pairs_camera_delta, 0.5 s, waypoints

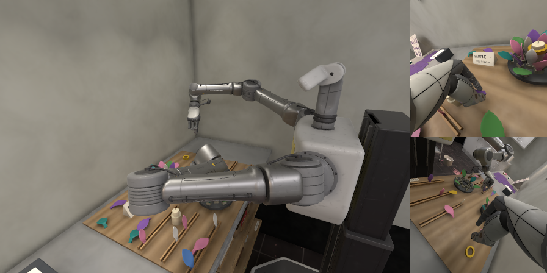R -54 -29 1230, 3 92 38, -15 38 -91, 10, tips 15 32 134, 16 68 135, 7 48 80, -11 44 71. L -112 253 894, -9 84 54, 93 -12 35, 1, tips 16 -38 134, 17 -62 136, 7 -48 72, -11 -45 64. Base. Camera 641, -3 -92 -38

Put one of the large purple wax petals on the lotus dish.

R: position x=+0 y=+0 z=+1 rotation rx=-0.2 ry=-0.1 rz=-0.3 thumb thumb_x=+0 thumb_y=+1 thumb_z=+0 index index_x=+1 index_y=+0 index_z=+0 middle middle_x=+0 middle_y=+0 middle_z=+0 ring ring_x=+0 ring_y=+0 ring_z=+0 | L: position x=+87 y=-45 z=-24 rotation rx=-30.9 ry=+13.7 rz=-4.1 grip=-1 thumb thumb_x=+1 thumb_y=-7 thumb_z=-2 index index_x=+1 index_y=+5 index_z=-1 middle middle_x=+0 middle_y=+0 middle_z=+0 ring ring_x=+0 ring_y=+0 ring_z=+0 | base forward=+0 left=+0 turn_left=+0.0
